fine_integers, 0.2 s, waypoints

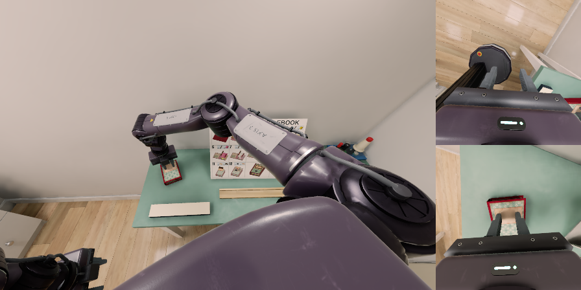R 560 4 847, 0 0 -100, -9 -100 0, 30. L 252 282 919, 0 0 -100, 98 -19 0, 50. Base. Head -29 52. Camera 122 -34 1482, 54 -30 -79, -48 -88 0
56040,368,84743,-31377,1440,-28,2966,25192,28245,91894,-24219,-19979,51,5000,0,0,0,-4979,9013

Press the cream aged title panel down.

56058,346,84728,-31370,1446,-28,2182,25179,28261,91893,-24222,-19982,58,5000,4,-12,-1,-4959,9007
